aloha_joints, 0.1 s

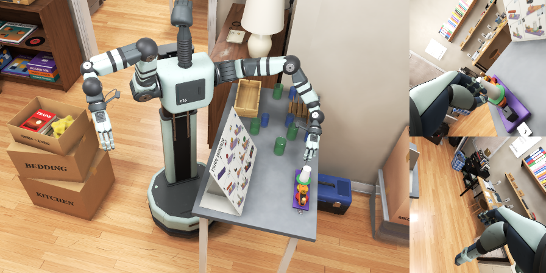R joints 157 -9 -81 109 -76 -26 -11, 382 -410 406, 0 0 -100, 100 0 0, 81, tips 13 -10 103, 18 89 104, 3 90 105, -11 90 102. L joints 126 55 -15 78 -47 -22 -68, 524 442 118, 30 -19 -93, -76 54 -36, 0, tips 12 -32 104, 21 -44 104, 4 -44 106, -8 -36 47. Torso joints 756. Base. Camera 1402 -415 1382, -66 25 -71, 35 94 1
[2.208, 0.966, -0.261, 1.369, -0.823, -0.390, -1.187, 0.00, 0.012, -0.032, 0.104, 0.021, -0.044, 0.104, 0.004, -0.044, 0.106, -0.008, -0.036, 0.047, 2.739, -0.149, -1.412, 1.896, -1.326, -0.462, -0.191, 1.00, 0.013, -0.010, 0.103, 0.018, 0.089, 0.104, 0.003, 0.090, 0.105, -0.011, 0.090, 0.102, 0.756, 0.000, 0.000, 0.000]

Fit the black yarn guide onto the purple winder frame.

[2.219, 0.964, -0.268, 1.373, -0.822, -0.392, -1.185, 0.18, 0.013, -0.022, 0.104, 0.021, -0.054, 0.105, 0.004, -0.054, 0.106, -0.008, -0.035, 0.051, 2.739, -0.149, -1.412, 1.896, -1.326, -0.462, -0.191, 1.00, 0.013, -0.010, 0.103, 0.018, 0.089, 0.104, 0.003, 0.090, 0.105, -0.011, 0.090, 0.102, 0.756, 0.000, 0.000, 0.000]
